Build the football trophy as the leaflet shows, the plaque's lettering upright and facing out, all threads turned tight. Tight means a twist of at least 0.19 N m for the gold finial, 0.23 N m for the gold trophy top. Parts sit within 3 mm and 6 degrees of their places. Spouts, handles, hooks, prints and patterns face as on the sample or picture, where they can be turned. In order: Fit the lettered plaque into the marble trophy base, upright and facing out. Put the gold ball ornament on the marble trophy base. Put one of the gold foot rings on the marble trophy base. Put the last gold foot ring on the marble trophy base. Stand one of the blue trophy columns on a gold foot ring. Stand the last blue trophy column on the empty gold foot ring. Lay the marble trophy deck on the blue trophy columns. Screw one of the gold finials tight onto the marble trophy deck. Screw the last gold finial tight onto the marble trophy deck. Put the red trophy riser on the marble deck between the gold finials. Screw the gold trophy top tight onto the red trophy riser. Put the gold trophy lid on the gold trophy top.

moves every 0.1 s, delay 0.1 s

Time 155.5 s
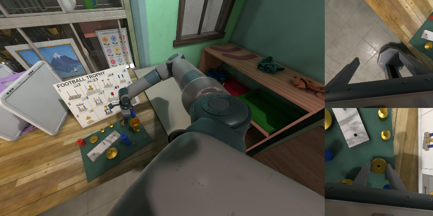C550 R431670359477597490460500592048e521569386 L377578205500600500522500598128e377533123 E445550

R500452500
R502436500
R510424502e518464506
R522422504e530460506
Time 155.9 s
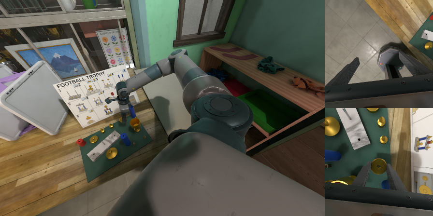C550 R431656359476597490460500592048e523564387 L377578205500600500522500598128e377533123 E445550

R541432509
R559447514
R574465518499501500500
R582478521
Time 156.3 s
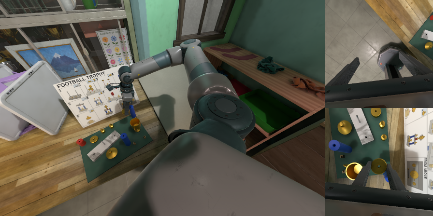C550 R443636362476597490460500592048e537553389 L377578205500600500522500598128e377533123 E445550

R585486521
R586489521500501499500
R586490521500501499500
R586490521500502499500
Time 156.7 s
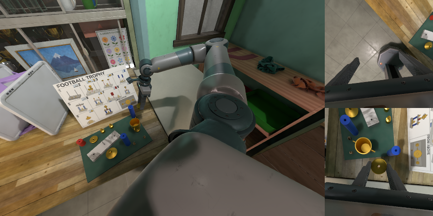C550 R468631369476596490462500592048e564550384 L377578205500600500521500598128e377533123 E445550

R586490521
R587490521
R587490521500501499500e572497449 Le499500502
R587490521
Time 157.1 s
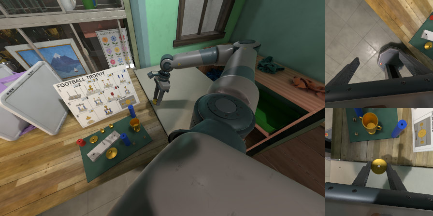C550 R494628376476597490463500593048e590548372 L377578205500600500522500598128e377533123 E445550

R586490521500502500500
R586490521
R586490521e548498447
R586490521500501499500e541500448
